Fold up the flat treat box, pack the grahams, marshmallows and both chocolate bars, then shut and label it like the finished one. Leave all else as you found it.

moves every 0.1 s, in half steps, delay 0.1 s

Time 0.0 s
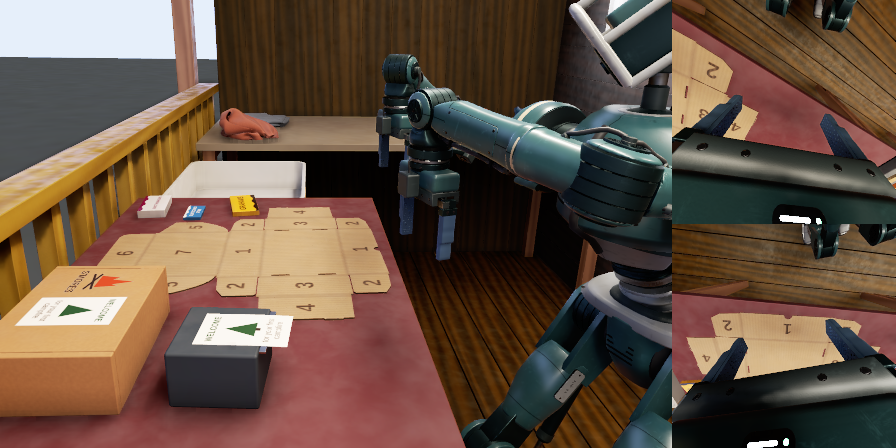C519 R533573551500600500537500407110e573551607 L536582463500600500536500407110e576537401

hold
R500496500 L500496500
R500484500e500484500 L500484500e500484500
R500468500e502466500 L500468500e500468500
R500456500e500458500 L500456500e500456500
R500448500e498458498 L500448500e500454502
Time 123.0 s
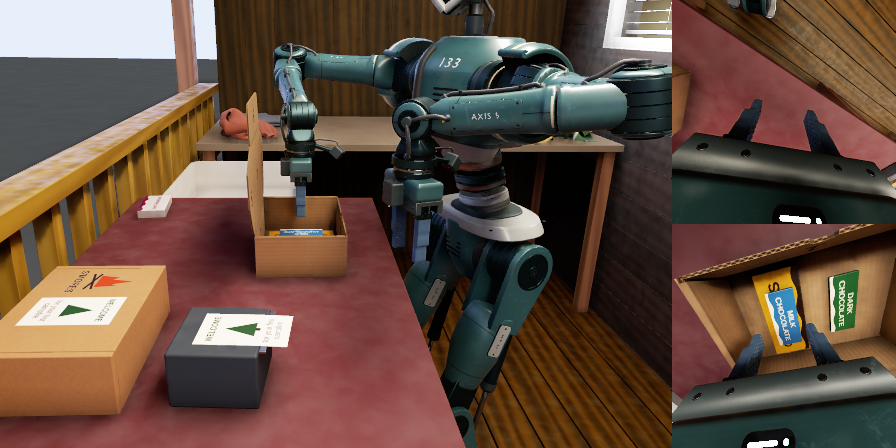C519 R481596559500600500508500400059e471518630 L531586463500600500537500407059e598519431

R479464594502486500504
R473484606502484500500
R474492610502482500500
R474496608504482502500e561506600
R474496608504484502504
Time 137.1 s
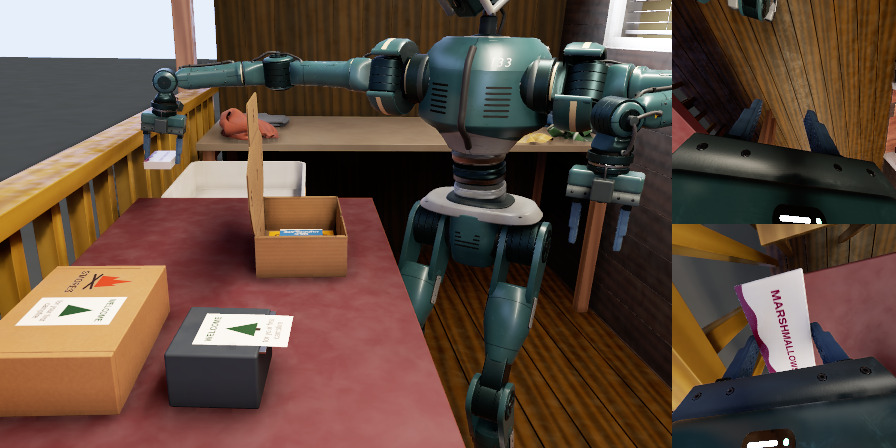C519 R382587634488599502599512506071e463526641 L611586475500600500585500448059e683519490

B501504433
B501504428
B501505424
B500505421
B500505420
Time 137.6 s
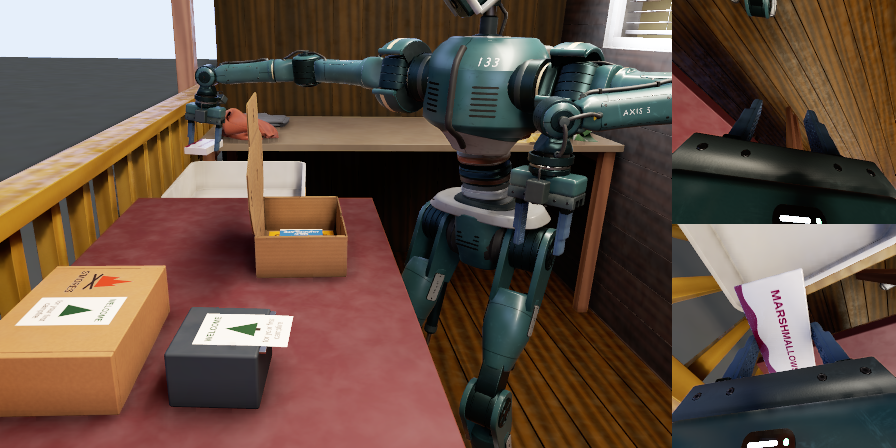C519 R402587682489599505597512481071e482526668 L584586471500600500569500428059e658519467

B500505420
B500505422
B500505426
B501505431
B501504438
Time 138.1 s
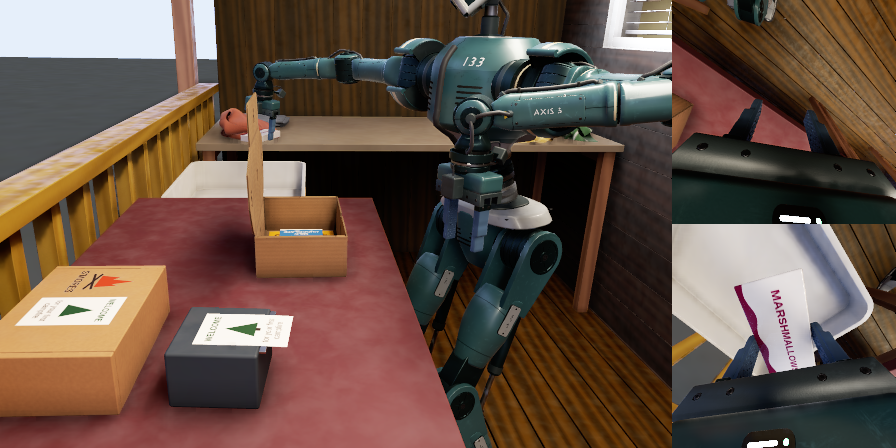C519 R440587730490599508588512453071e513526694 L553586476500600500546500411059e622519450

B500504445
B500503454
B500502464
B500501474
B500501485
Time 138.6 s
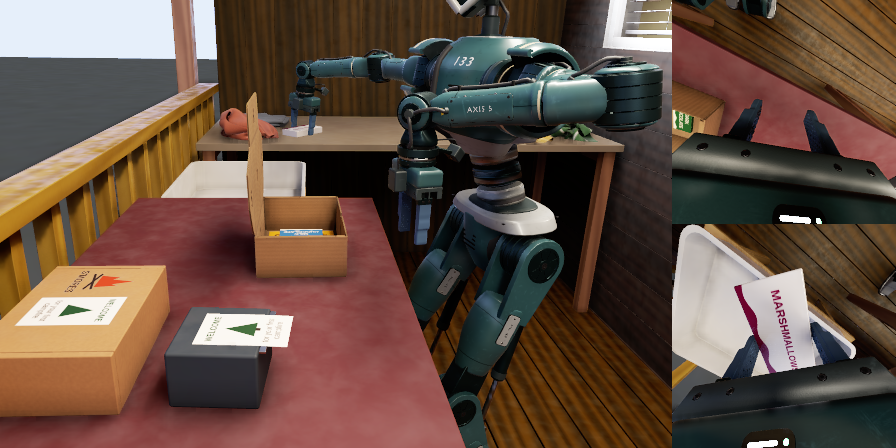C519 R472587755492599509577512437071e536526705 L534586483500600500528500404059e597519445

hold
hold
hold
hold
hold
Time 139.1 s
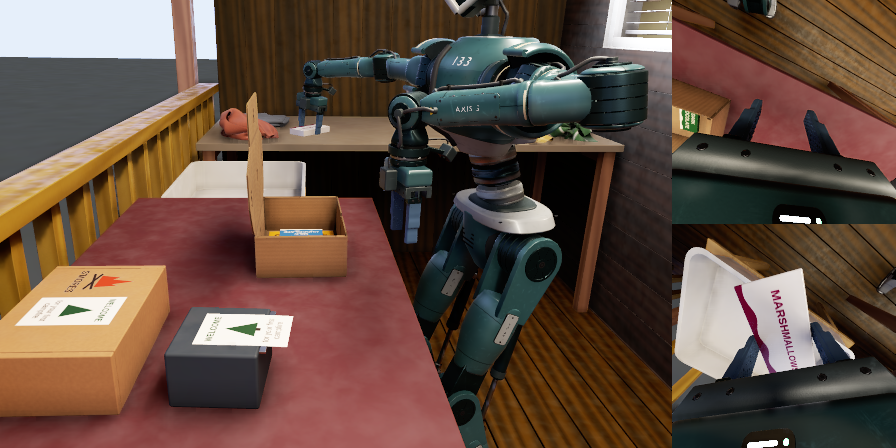C519 R476587758492599510575512435071e540526706 L531586485500600500525500403059e594519445

hold
R500500478500502500500 L490498499500506500500
R501500456498504500500 L478494500500514500500
R502500442498506500500 L468490498500520500500
R501500432498508500500 L460488497500526498497
R502500414498510500500 L448484496500532498500
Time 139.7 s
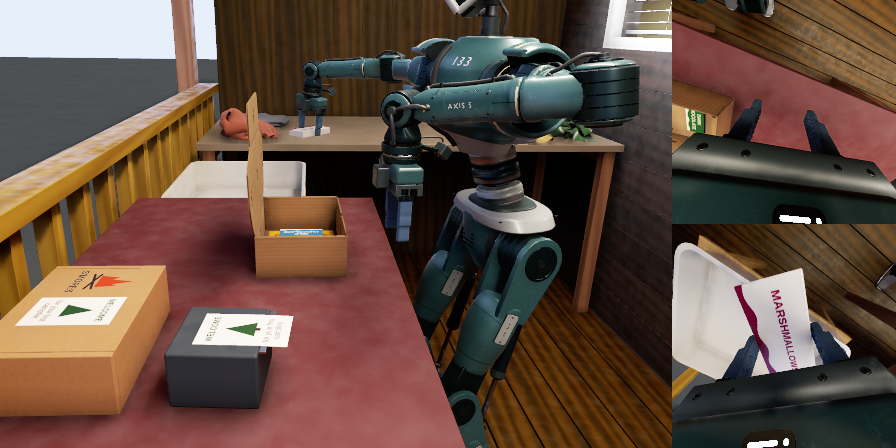C519 R476587750493599509574512433071e546527708 L527585484500600500516500401059e590517445

R503500400498512498500 L440482496500536500500
R502500392498512498500 L438482496500538500500
R502500390496512498500 L438482496500538498500
R504500389496512498500e512508501 L438482496500538498500e449478516
R502502388496512498500 L438482496500540500497e449476520
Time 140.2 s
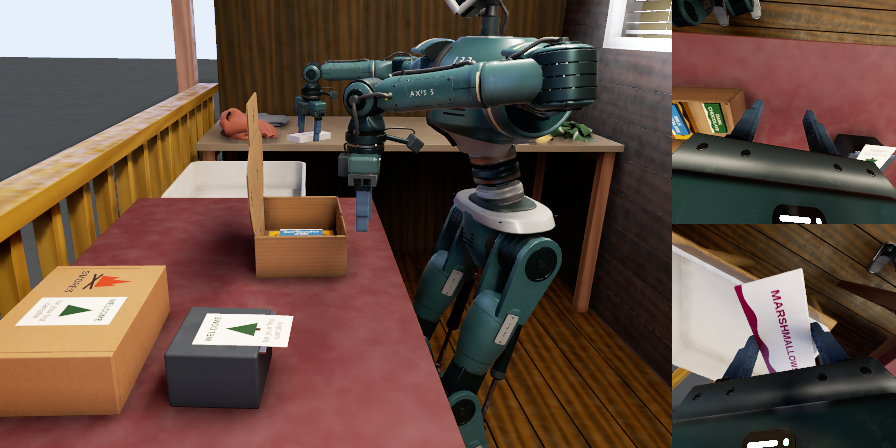C519 R477587724494599509566511426071e555528710 L512580483502600500484500401056e575513448

R502502388496512500500 L438480496500540500500e451484519
R502502390496512498500 L437482494500538500500e449490522
R504500389496512498500 L437482494500538500500
R502500388496512498500 L438482496500538500500
R502500390496512498500 L438482496500540498500
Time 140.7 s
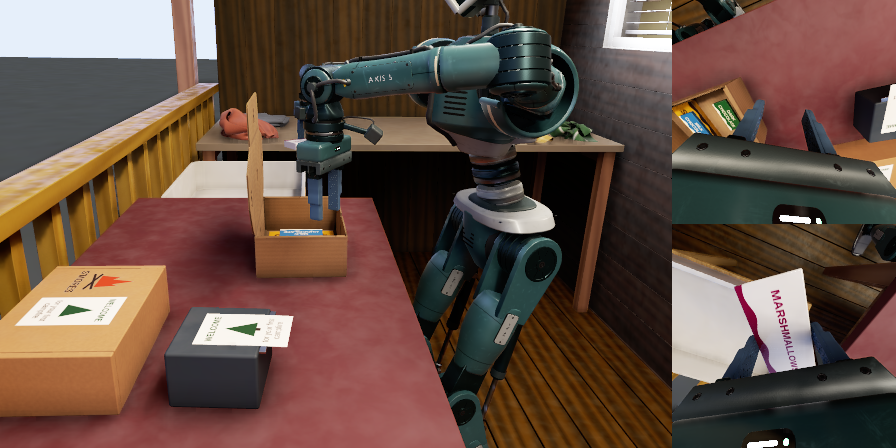C519 R478587694495600508557509419071e553528710 L495575482503600499450501414053e562508454

R502500390498512498500 L438482496500540500497
R504500389498512498500 L438482496500538500500
R504500389496514500500 L438482496498538500500
R502500390496514500500 L438482496498540500500
R502500390498512498500 L439482494500538500500e449494544
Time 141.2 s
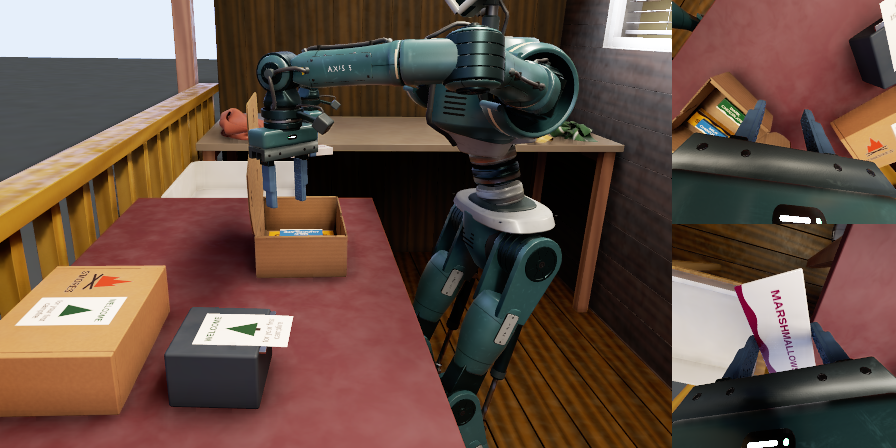C519 R479587665497600507547507412071e541526707 L478571481504600498422502437050e548509462

R502500390498512498500 L446486496500534500500e457498541
R502500392496512498500e425482457 L454486497500530500497e463500539
R504500391496512500500 L464490497500524500497e468506532
R502498390498514500500 L474492496498516500500
R504500389498514498500 L486496497498508500500
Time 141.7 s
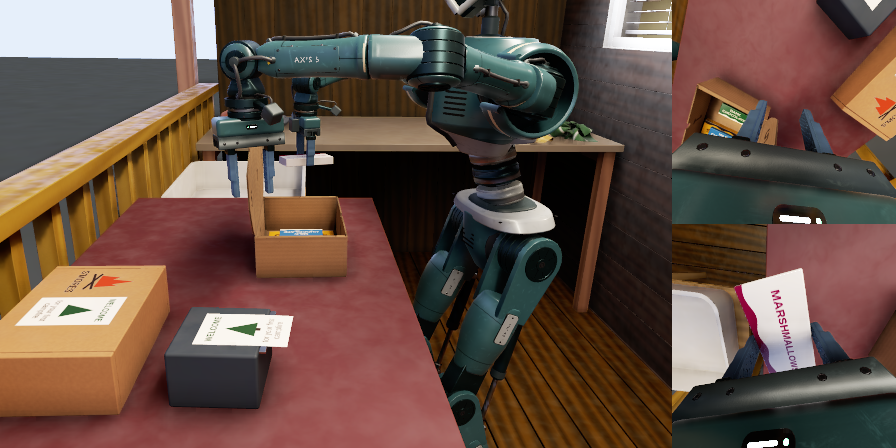C519 R479587636498600505537505407071e520522696 L465567480504600498407503462047e537509473

R502500390496512500500
R502500392496512500500
R502500392498512500500e436490412
R502500390498512500500e441490408
R502500390496512500500e452496409
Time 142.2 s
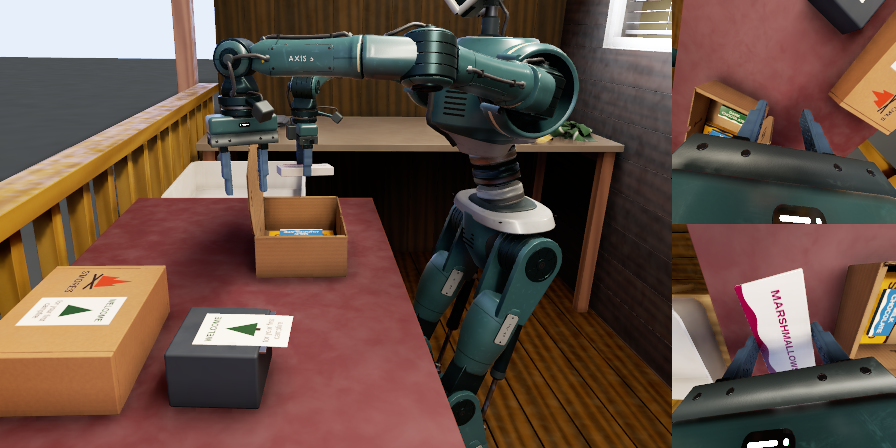C519 R480587606499600504526504404071e501520676 L463566480504600497406503466047e535509475

R504500391496512498500e459500409
R502498392498512498500e465500404
R502498390498512500500
R502502392498512500500
R503502398496512500500 L500502500
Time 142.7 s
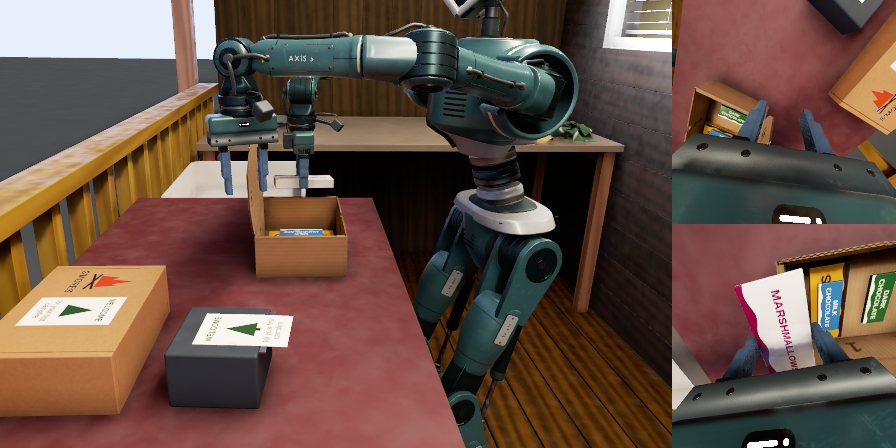C519 R481588576500600502515502401071e490520649 L463566480504600497406503466047e535509475

R502504412496510500500
R502508442498506500500
R500512470
R499510490
hold
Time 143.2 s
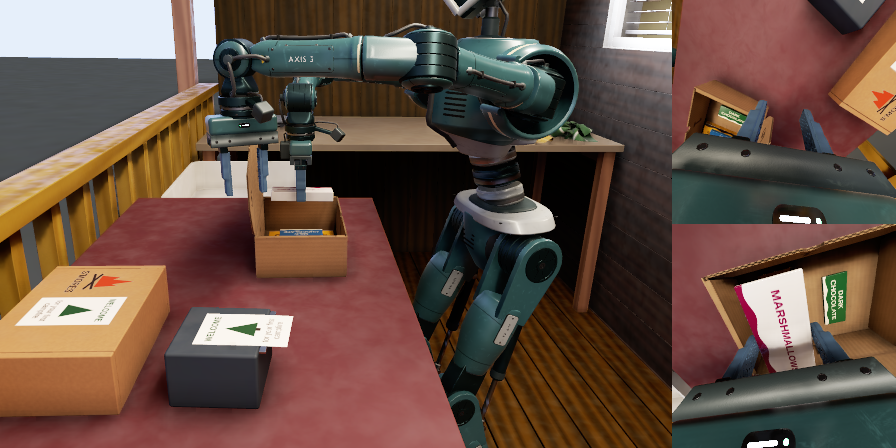C519 R481589557500600501507501400071e488522631 L463566480504600497406503466047e535509475

hold
hold
hold
R500510500500502500500e500498498
R500526500
R500550500
